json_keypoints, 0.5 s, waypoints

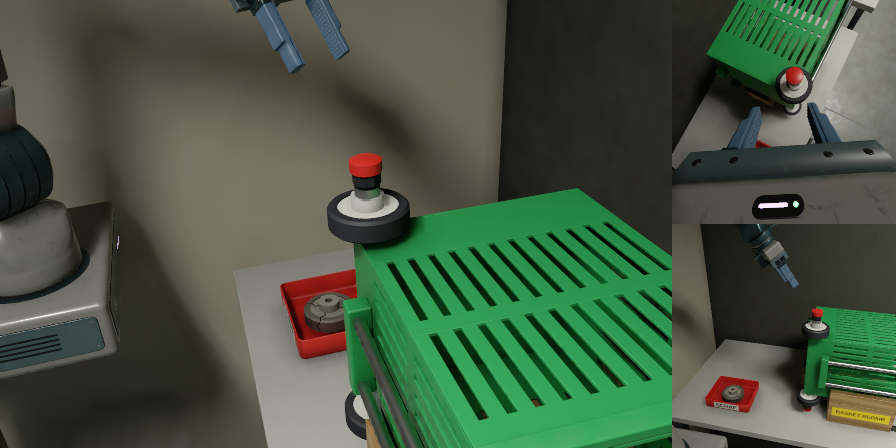R 468 -227 522, 27 -51 -82, -88 -48 1, 56. Base. Camera 307 -927 691, 20 86 -47, 96 -27 -7
{"arm": {"points": [435.5, -165.4, 619.4, 501.6, -208.5, 521.3, 434.5, -245.1, 521.9]}, "base": [0.0, 0.0, 0.000]}

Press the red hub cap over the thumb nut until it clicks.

{"done": true}
